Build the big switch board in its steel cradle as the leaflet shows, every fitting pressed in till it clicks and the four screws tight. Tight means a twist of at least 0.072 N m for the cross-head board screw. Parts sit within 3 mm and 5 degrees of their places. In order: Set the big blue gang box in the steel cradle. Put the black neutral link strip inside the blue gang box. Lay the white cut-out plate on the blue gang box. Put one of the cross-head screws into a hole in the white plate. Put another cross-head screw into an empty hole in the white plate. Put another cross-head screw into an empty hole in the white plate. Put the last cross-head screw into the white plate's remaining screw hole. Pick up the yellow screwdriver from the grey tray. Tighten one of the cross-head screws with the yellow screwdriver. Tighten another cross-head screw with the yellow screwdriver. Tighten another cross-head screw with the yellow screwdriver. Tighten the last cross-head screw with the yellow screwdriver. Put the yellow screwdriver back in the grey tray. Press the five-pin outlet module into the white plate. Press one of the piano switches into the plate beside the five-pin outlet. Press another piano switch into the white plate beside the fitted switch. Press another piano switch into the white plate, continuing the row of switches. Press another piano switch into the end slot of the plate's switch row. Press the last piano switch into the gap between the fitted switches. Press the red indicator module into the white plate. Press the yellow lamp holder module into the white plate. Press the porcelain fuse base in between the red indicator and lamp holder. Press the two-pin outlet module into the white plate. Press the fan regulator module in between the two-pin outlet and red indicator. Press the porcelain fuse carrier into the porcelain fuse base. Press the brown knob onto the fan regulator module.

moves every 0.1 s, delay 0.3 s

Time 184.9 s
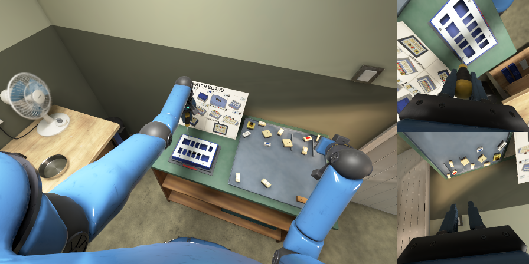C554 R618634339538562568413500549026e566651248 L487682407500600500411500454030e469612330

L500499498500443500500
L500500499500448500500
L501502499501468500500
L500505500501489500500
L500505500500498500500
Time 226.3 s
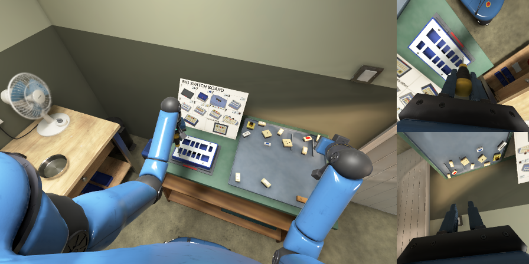C553 R618634340538562568413500549026e566651248 L475682374500600500403500477029e460642298

L502503499500554500500
L502503499499554500500
L502503498499554500500
L501503497500554500500
L501503497500553500500
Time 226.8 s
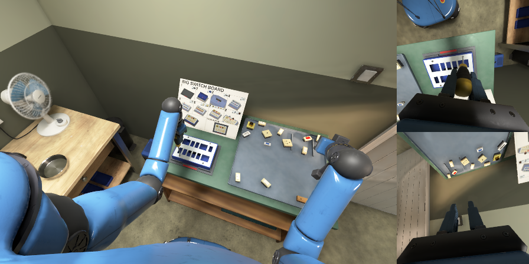C553 R618634340538562568413500549026e566651248 L477682374500600500429500570029e461642298

L500503497500553500500
L500503497499554500500
L499503498499554500500
L499503498499554500500
L498503498500553500500
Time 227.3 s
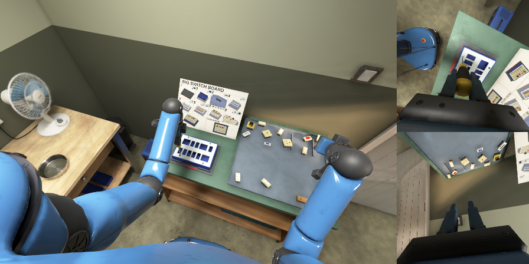C553 R618634340538562568413500549026e566651248 L477682373500600501521499598029e461643297

L498503498500553500500
L498503498500550500500
L498503499500532500500
hold
hold
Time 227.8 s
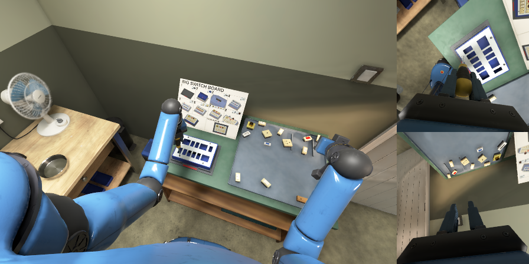C553 R618634340538562568413500549026e566651248 L476682372500600500594500534029e460643296

hold
L500498500500496500500
L501494500500489500500
L502494500500471500500
L502497501500453500500
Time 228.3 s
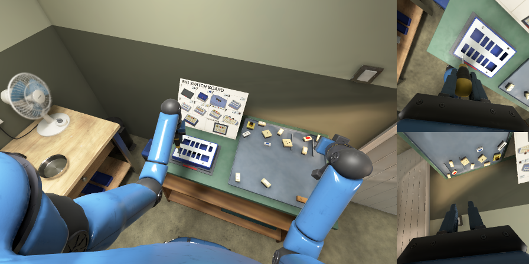C553 R618634340538562568413500549026e566651248 L476682372500600500600500507029e460643296

L502498501500445500500
L502499502500444500500
L501500502500443500500
L500500502500443500500
L500499502500444500500
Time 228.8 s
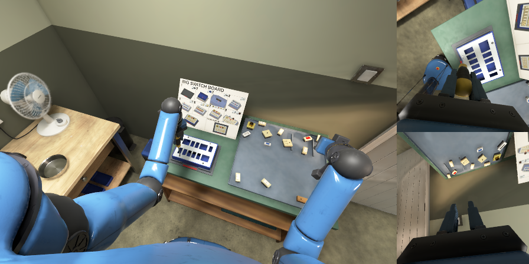C554 R618634339538562568413500549026e566651248 L477681372500600500575500566029e461643296

L500499502500444500500
L499499502500444500500
L498499502500443500500
L498499502500443500500
L498500501500444500500
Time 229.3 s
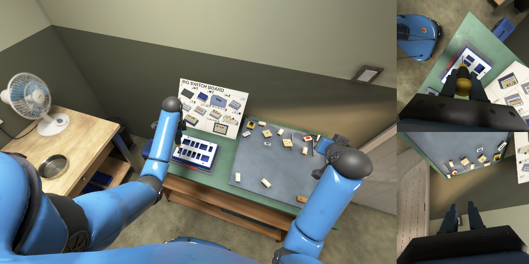C554 R618634339538562568413500549026e566651248 L477681373500600500477500597029e461642297

L497500500500444500500
L497500500500443499500
L497499499500443499500
L498499499500443500500
L498499498500444500500
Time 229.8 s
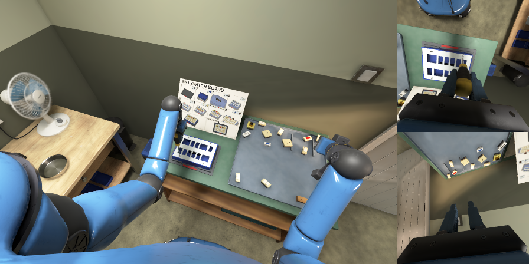C554 R618634339538562568413500549026e566651248 L476681374500600500403500525029e461642298

L498499498500444500500
L499499498500443500500
L499500498500443500500
L500500497500444500500
L500500497500448500500
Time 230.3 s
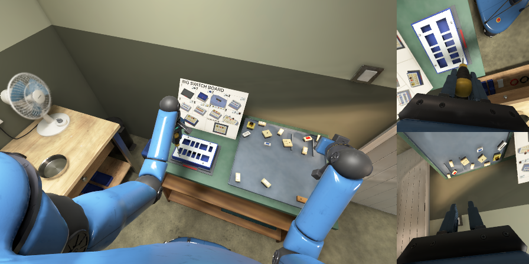C554 R618634339538562568413500549026e566651248 L475681374500600500433500426029e460642298

L500503498500468500500
L500505499500489500500
L500505499
L500504500500503500500
L500503501500522500500
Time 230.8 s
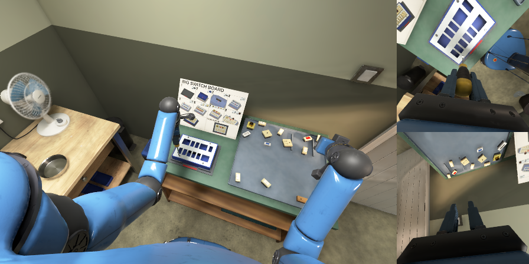C554 R618634339538562568413500549026e566651248 L475681373500600500519500402029e460643297

L500503502500543500500
L500503502500552500500
L500503502500553500500
L501503502500554500500
L501503502500554500500
